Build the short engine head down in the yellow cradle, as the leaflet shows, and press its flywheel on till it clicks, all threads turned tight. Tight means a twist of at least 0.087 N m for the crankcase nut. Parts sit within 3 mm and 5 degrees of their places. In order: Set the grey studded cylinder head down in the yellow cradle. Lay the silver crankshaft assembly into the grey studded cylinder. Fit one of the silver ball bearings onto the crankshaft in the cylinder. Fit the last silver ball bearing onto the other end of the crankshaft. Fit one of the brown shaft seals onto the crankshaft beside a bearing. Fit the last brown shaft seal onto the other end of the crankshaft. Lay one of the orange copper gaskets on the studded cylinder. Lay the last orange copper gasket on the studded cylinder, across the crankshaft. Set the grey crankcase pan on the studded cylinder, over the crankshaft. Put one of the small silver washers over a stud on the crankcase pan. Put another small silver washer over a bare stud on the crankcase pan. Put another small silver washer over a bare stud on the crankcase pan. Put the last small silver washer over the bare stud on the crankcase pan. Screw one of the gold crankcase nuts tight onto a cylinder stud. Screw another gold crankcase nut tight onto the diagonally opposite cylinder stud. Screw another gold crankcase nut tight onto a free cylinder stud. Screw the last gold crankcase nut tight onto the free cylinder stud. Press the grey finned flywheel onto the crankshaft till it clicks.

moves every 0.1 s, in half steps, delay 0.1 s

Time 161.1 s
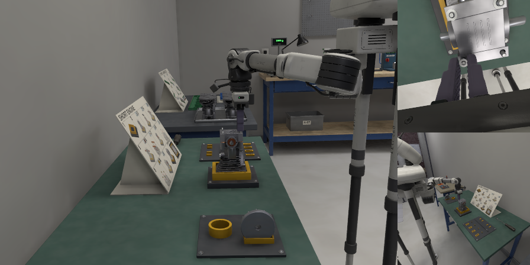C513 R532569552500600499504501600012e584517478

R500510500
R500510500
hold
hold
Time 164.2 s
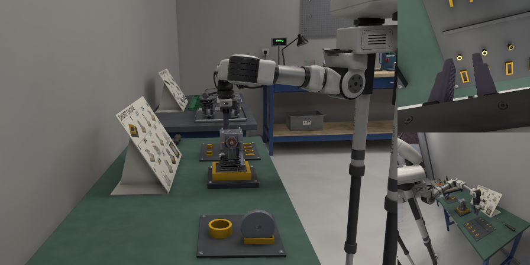C513 R525586627500600499503501600025e533517536

R490542607
R490542607
R489542604
R490548593
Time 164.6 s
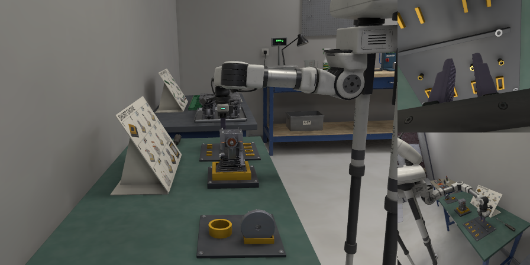C513 R523594649500600499504501600025e529523557

R492550575
R495546543
R498534518
R499520502
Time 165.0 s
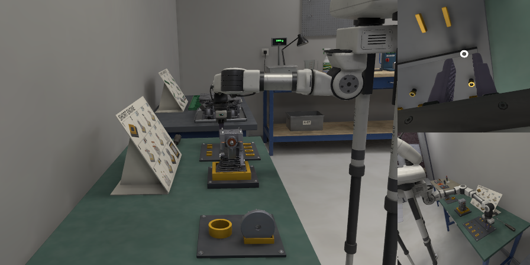C513 R522604662500600499503501600025e530529573

hold
hold
hold
R498510499503502499497
R498520499
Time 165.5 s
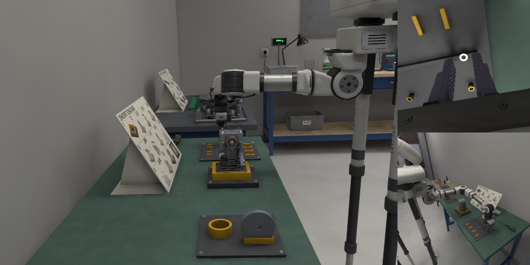C513 R522605662500600499504501600025e530530574

R500524500503502499500
R500520500
R500512500500500500497
hold
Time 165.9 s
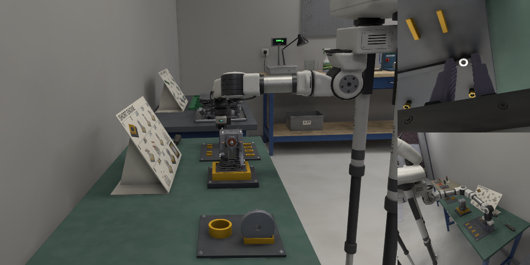C513 R522610662500600501505499600019e530533573

hold
R500502500500500500497
hold
R500502500500500500497
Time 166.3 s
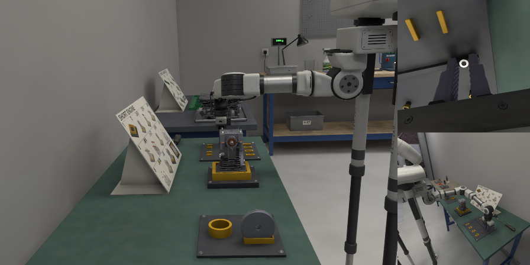C513 R522610662500600500505500600016e530533573

hold
R500502500500500500497
hold
hold
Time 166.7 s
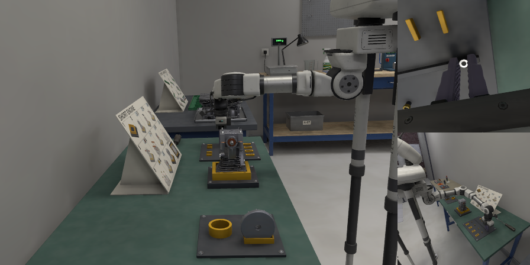C513 R522610661500600500505500600012e530533573

hold
R500490500
R501476496
R503456478
R504446455
R505444429
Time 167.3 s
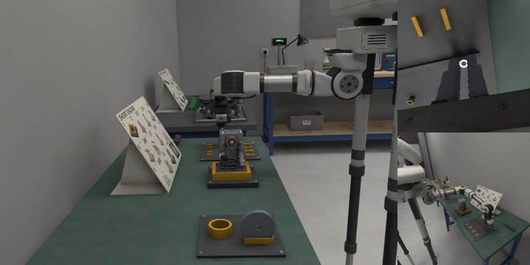C513 R522604659500600500505500600012e529528568

R509450409
R510454397
R511456396e510476393
R511456396
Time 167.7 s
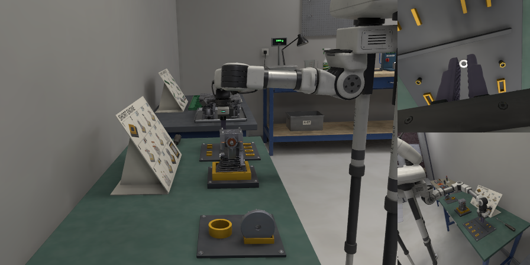C513 R524595643500600501505499600012e529523553

R510456397
R510456397
R510454397
R511454396
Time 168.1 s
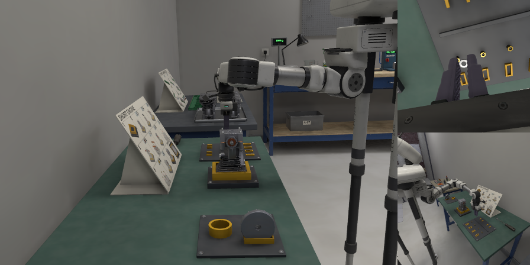C513 R526585620500600501505499600012e536516527

R511454396
R511454396
R510456397
R510456397
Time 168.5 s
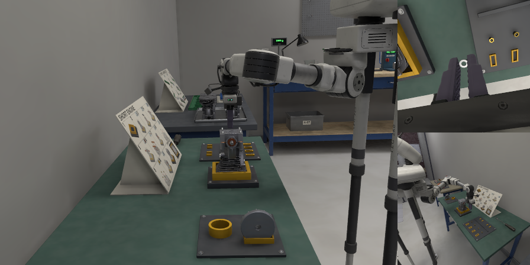C513 R528576602500600501505499600012e545513512

R510454397
R510454397
R510456397
R510468405
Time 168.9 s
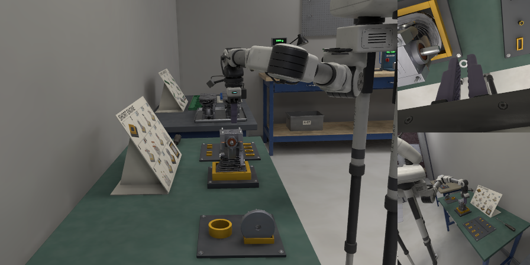C513 R530567581500600501505499600012e560510495

R508482418
R505504450
R502518479
R499518497
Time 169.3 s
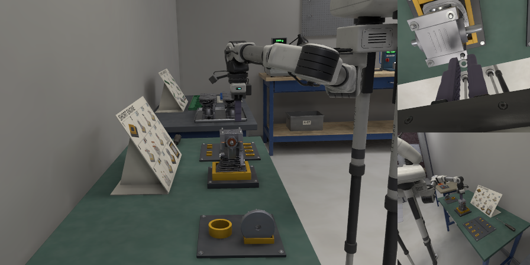C513 R532563565500600501505499600012e574512484

hold
hold
hold
R502508501
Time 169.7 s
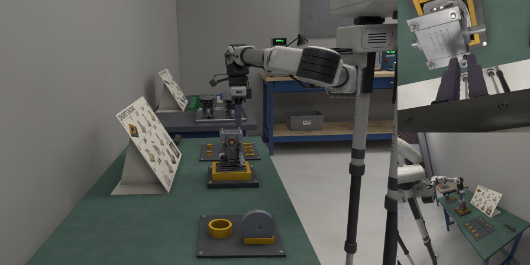C513 R532565564500600501505499600012e574513484

R504518501497498501500
R504520501
R502518501
R500514500
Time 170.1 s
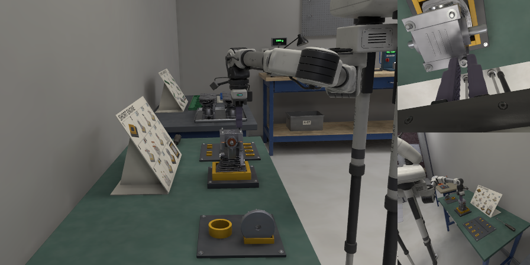C513 R533568565500600500504500600012e573513484

R500512500
R500508500
hold
hold
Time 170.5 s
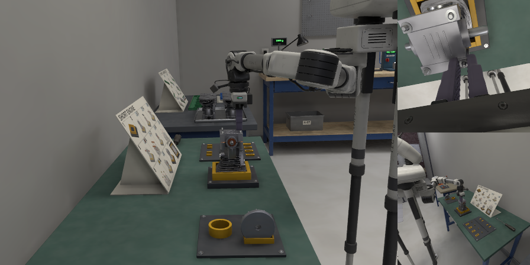C513 R533570565500600500504500600011e573514484

R500500500500500500507
hold
hold
hold
R500494500
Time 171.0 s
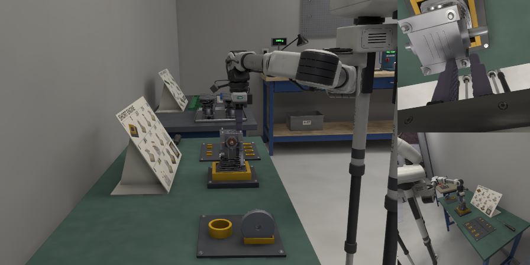C513 R533570565500600500504500600018e573514484

R500482500
R500466507500490500500
R501456523500474500500
R503472546500452500500
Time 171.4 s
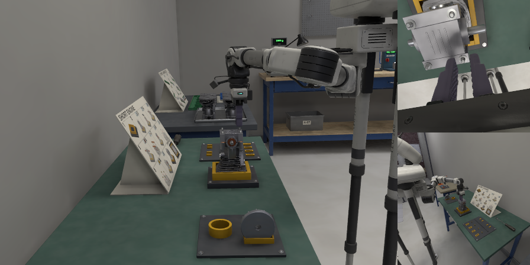C513 R533566566500600500499500600018e573512484

R501510569500428500500
R502544582502410501500
R503560587502404501500
R503564587502402501500
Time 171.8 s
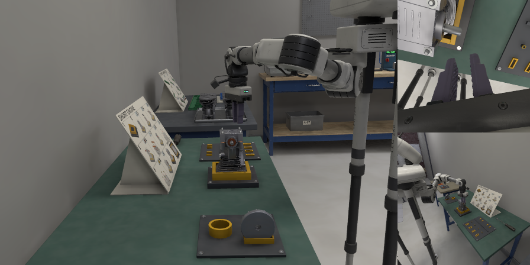C513 R533569579500600499450500586018e564505493

R503564587503402499500
R503564587503404499500
R505564588502404501500
R505566588502404501500
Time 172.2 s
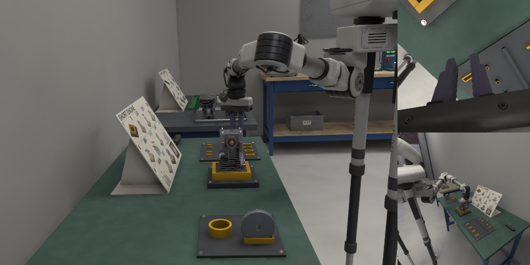C513 R534582597501600499407501536018e551503508

R502566589503402502500
R502566582502408501500
R503568573502420501500
R504562551502442501500
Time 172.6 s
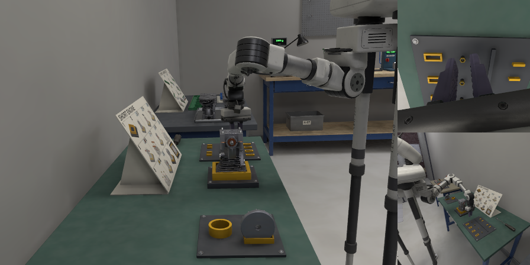C513 R535597615500600499406500466018e537507531

R502548526502470501500
R500530507
hold
hold
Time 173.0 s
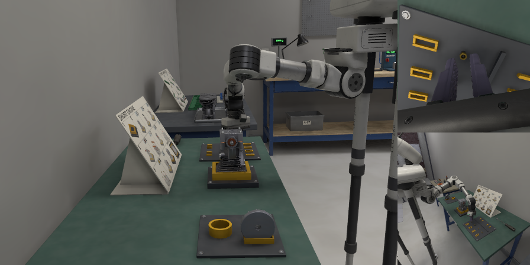C513 R535604619500600499412500453018e534511535

hold
R499512502
R501526503503500499500
R501532503
R500526500
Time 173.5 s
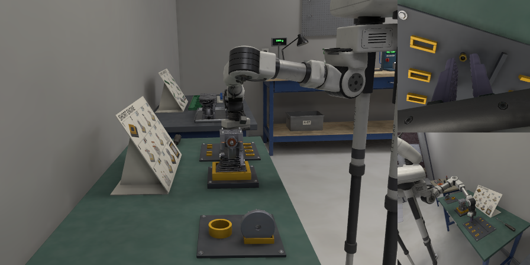C513 R535607619500600501411500454018e534514536

R500514500
hold
hold
R500500500500500500496
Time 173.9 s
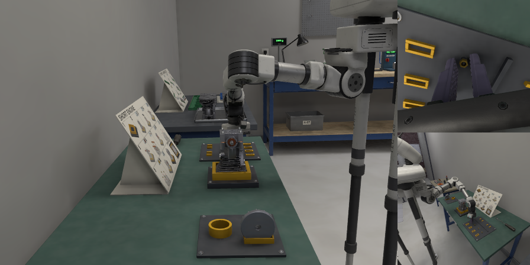C513 R535610619500600501411500454018e533515536

hold
hold
R500500500500500500496
hold
R500500500500500500497
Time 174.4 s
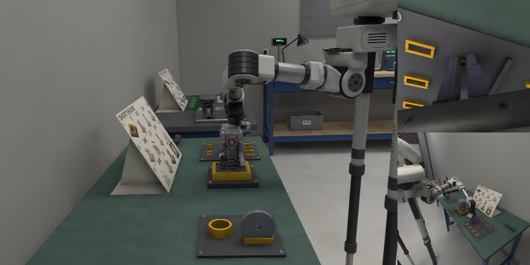C513 R535610619500600501411500454010e533515536

hold
hold
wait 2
R500488500
R499474497500496500500
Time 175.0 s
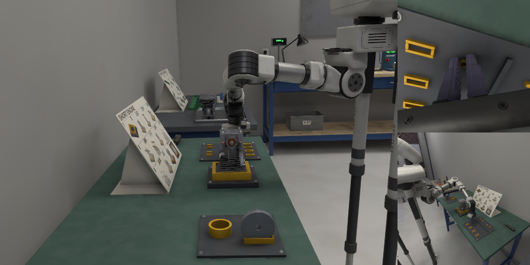C513 R535610619500600501411500454010e533515536

R496454485500478500500
R492440470500458500500
R486436454500434500500
R482440442500418500500
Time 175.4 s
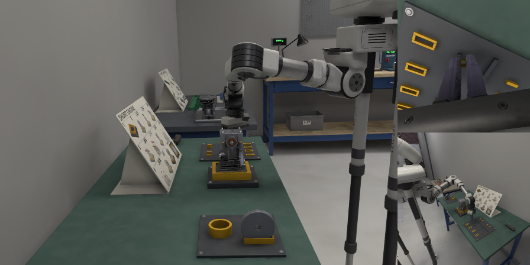C513 R534600615500600501422500437010e536509532

R481446436501410498500e537484428
R481446436501410498500e538498427
R481446436501410498500e537512428
R478446436498410499500e540494438
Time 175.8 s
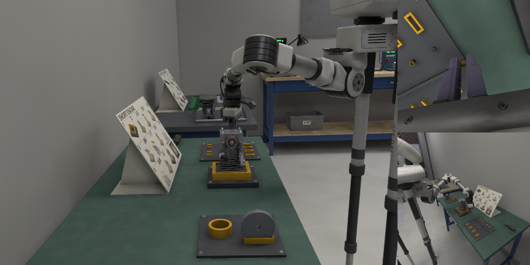C513 R530587601500600501482501402010e546504515

R480446438498408499500e541490443
R480446438500408500500e543494445
R481446436500408500500e545490448
R479446435501410498500e544502450
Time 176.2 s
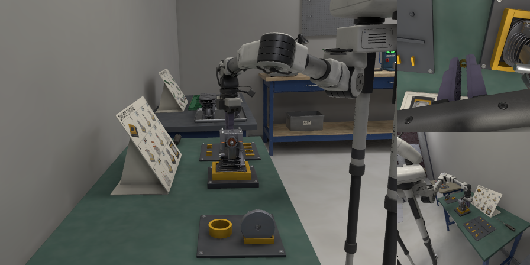C513 R526577590499600501537501407010e552503506

R479446435501410498500e544496457
R481448436501410498500e545488463
R481450436498408499500e540494467
R481454439498410499500e538496470
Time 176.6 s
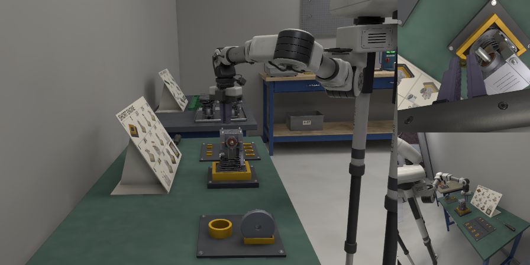C513 R522566577500600501585501448010e562502497

R481470443500418500500
R483486450500428500500
R490508469500454500500
R496520488500480500500
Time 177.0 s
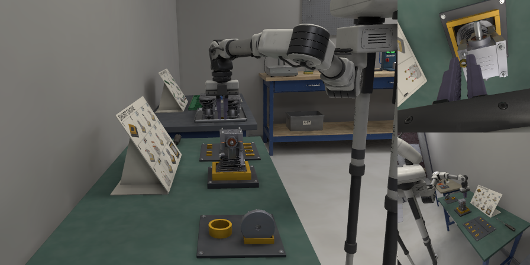C513 R519561566500600501600500500010e569500491

R499518497
hold
hold
hold
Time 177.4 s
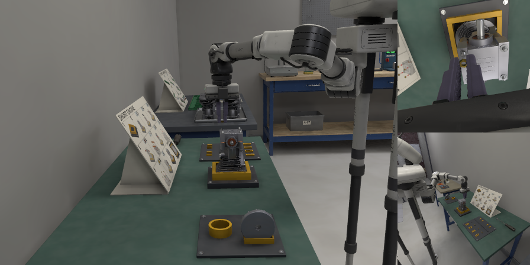C513 R518564565499600501600500504010e570500491

hold
R499502502500496500500
R500504500498492499500
R500508500498484499500
R500512500500478500500
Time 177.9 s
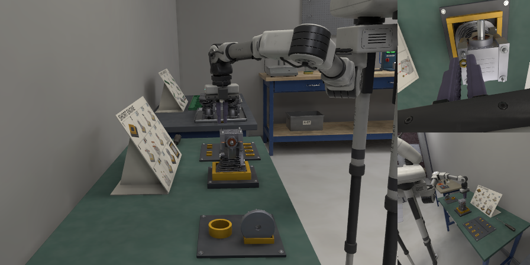C513 R518564565500600500600500508010e570500491

R500514500500476500500
R499512497500478500500
R500510500500486500500
R500510500500492500500
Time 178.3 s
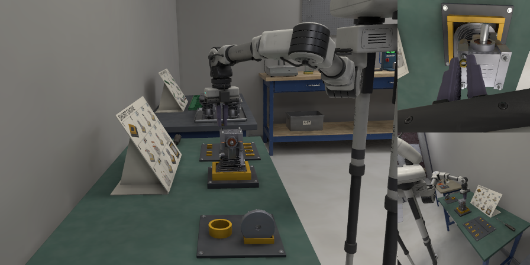C513 R518567565500600500597500524010e570499491

R500510500
R500508500
R500506500
hold
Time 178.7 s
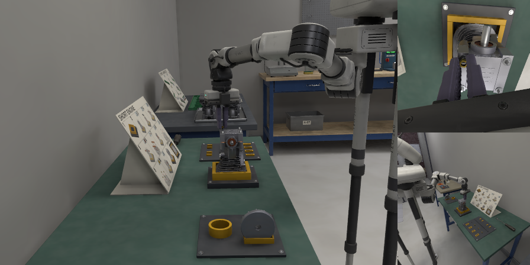C513 R518569565500600500597500525010e570499491

R500500500
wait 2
R500500500500546500500
R497500501500592500500
R497502501498616499500e487544491
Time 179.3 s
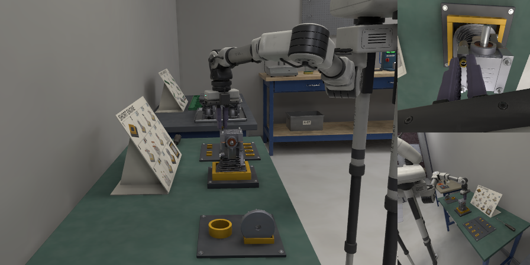C513 R518569565500600500599500516010e570500491

R497500501498616499500
R499500502500618500500
R499500502500618500500
R499500502500618500500
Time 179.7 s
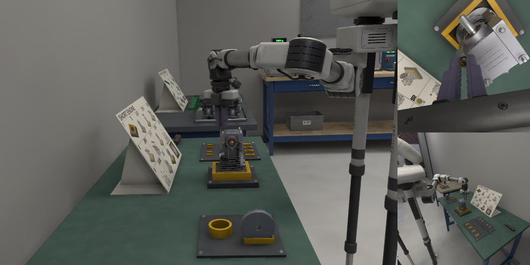C513 R518569565500600500579500439010e567508490

R499502502498618499500
R498502503500618500500
R499500504500616500500e491532499
R501500503500616500500
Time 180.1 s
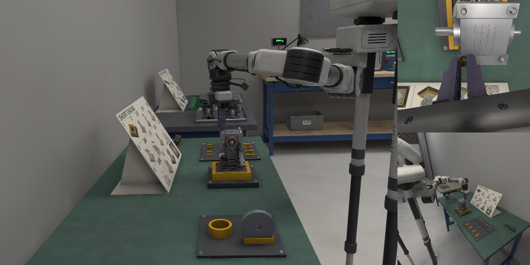C513 R518569565501600500509499400010e566514489

R501500503500618500500
R501500503500618500500
R501500503500618500500
R502502504500618500500
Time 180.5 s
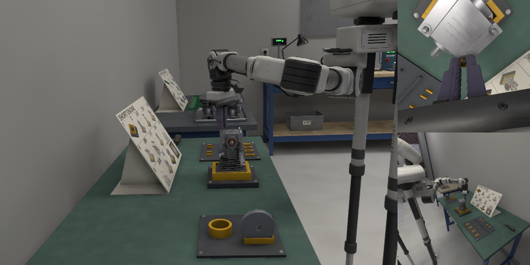C513 R518569566500600500433500426010e564519489

R502502504500618500500e496528499
R502500504501618498500e498510499
R502500501501618498500e503490499
R502500501500618500500
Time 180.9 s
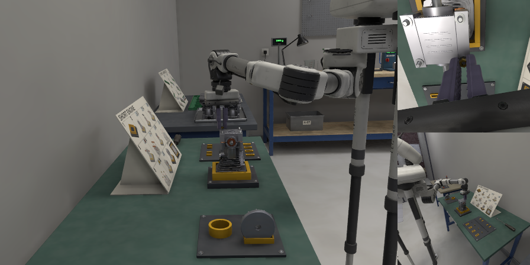C513 R518569566501600500400501509010e564522489

R502500501500618500500
R502500501500618500500
R503500499500618500500e503492499
R503500499500618500500e506482499
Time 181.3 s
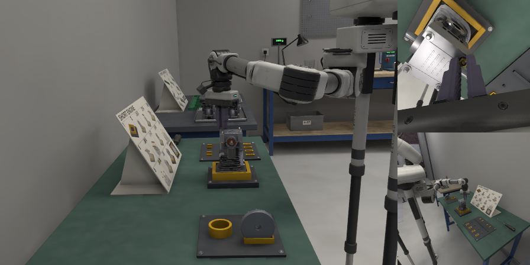C513 R518569566500600500431500573010e564524489

R501500498498618499500
R501500498498618499500
R501500498498616499500
R500500500500616500500
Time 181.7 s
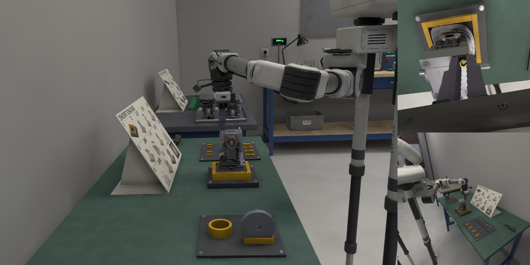C513 R519569565500600500517500599010e564524489

R498500499500610500507
R498500499498572499500
R500500500498530499500
hold
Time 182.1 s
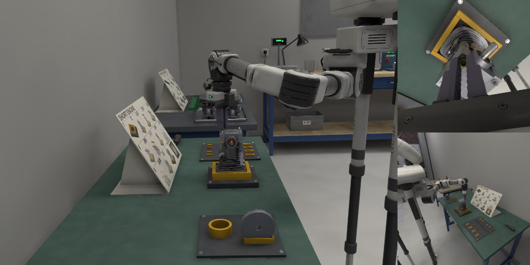C513 R518569565500600500570500572010e563527489

hold
hold
R500500500500492500500
R500500500500456500500
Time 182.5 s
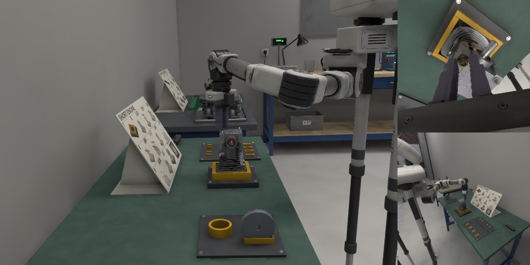C513 R518569565500600499572500570017e563527489

R500500500502414501500
R500500500502390501500
R500500500500386500500
R500500500500384500500
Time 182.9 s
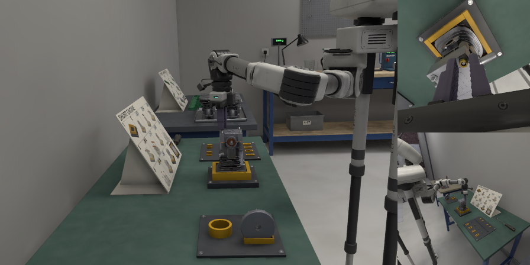C513 R518569565500600500530500595017e564524489

R500500500500384500500
R500500500502386501500e504486498
R500500500502386501500
R500500500500384500500
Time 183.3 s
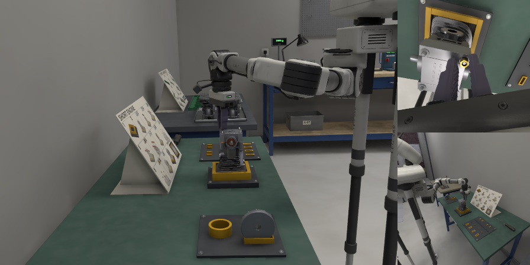C513 R518569565500600500444500583017e565519489

R500500500500384500500
R500498500502386501500
R501500498502386501500
R500500500500384500500
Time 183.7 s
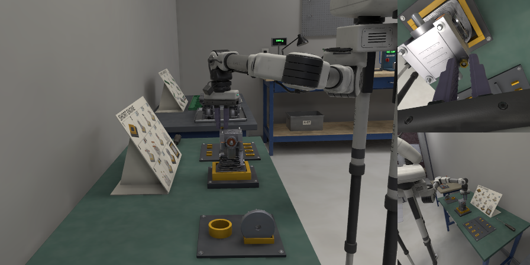C513 R518569565500600499403500526017e566515489

R498500499500384500500
R499500502502386501500
R500500500502386501500
R500498500502386501500
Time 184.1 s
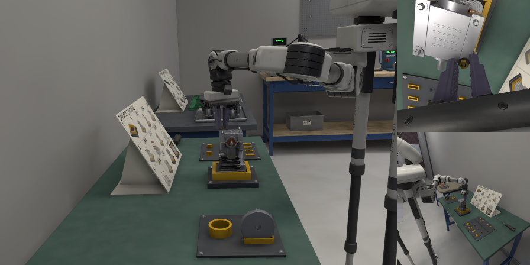C513 R518569565500600500414500448017e567509489

R500498500500384500500
R500500500500384500500
R500500500500384500500e503492502
R500500500502386501500e503502499
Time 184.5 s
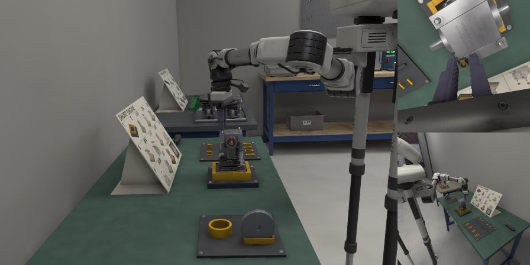C513 R518569565500600499478500402017e568502491

R500500500502386501500e503500499
R500500500500386500500e498504499
R500500500500384500500
R500500500500384500500e498504499
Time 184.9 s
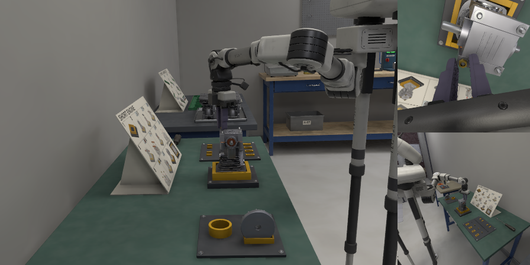C513 R518569565500600500555500416017e569503491

R500500500500392500500e498506499
R500500500500430500500
R500500500
R500500500500496500500
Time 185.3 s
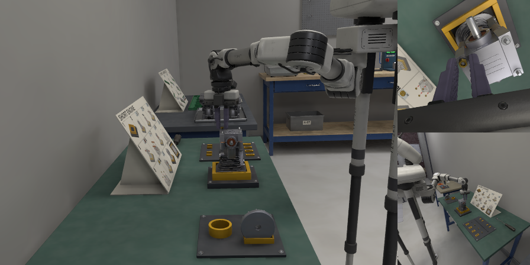C513 R518569565501600500596499471017e568503491

hold
R500500500
hold
R501498503
R501498503500500500496
hold
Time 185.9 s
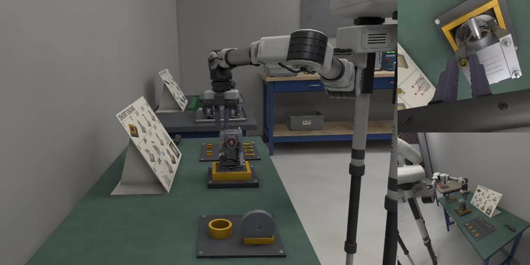C513 R518569565501600500596499473017e568503491

hold
R500500500500500500497
hold
R500500500500500500497
